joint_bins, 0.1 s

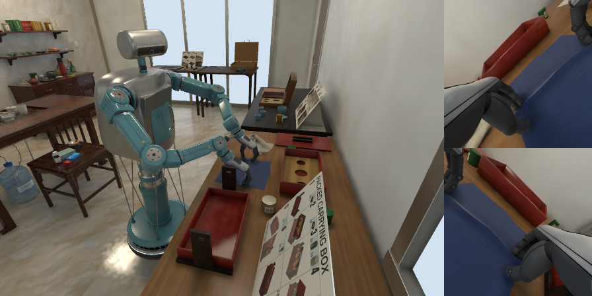R joints 55 26 -60 86 22 -69 55, 595 -147 15, 0 1 -100, 100 -3 0, 28, tips 15 23 125, 21 66 125, 4 67 125. L joints 81 18 -101 78 38 -58 79, 600 68 15, 0 0 -100, -100 3 0, 30, tips 15 -23 124, 21 -68 125, 4 -67 125. Torso joints 279. Base. Camera 755 -1020 664, -24 85 -47, 97 26 -3

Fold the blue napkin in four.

128 128 128 128 128 128 128 49 127 129 128 128 127 128 128 127 128 128 128 128 128 128 128 128 57 128 128 128 128 129 128 128 129 128 128 128 128 128
